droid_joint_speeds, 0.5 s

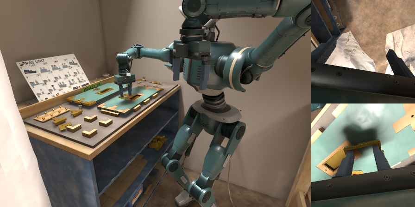R joints 94 73 -93 124 -89 90 -43, 365 -298 89, 0 0 -100, 100 6 0, 41. L joints -22 138 43 106 -45 88 -138, 385 238 301, 0 0 -100, 0 100 0, 110. Torso joints 374. Base. Camera 779 650 461, -51 -77 -39, -84 55 -1

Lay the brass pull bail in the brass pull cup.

[-0.12, 0.58, -0.02, 0.41, -0.13, -0.08, -0.96, 0.59, 0.00, 0.00, 0.00, 0.00, 0.00, 0.00, 0.00, 0.00, 0.000, 0.000, 0.000, 0.000]
